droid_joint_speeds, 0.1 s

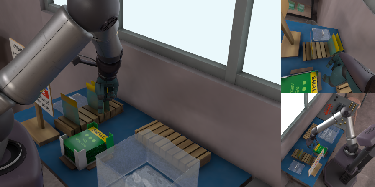R joints 24 45 60 110 -36 35 -13, 413 214 115, -22 -21 -95, 38 88 -28, 15, tips 15 26 124, 15 68 126, 6 43 74, -10 41 66, -22 39 60. Torso joints 684. Base. Camera 51 -711 707, 43 77 -48, 87 -49 1

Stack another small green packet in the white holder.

[-0.03, 0.38, 0.23, -0.30, 0.01, 0.43, -0.71, 0.85, 0.000, 0.000, 0.000, 0.000, 0.000, 0.000, 0.000, 0.000, 0.000, 0.000, 0.000, 0.000, 0.000, 0.000, 0.000, 0.000, 0.000, 0.000, 0.00]
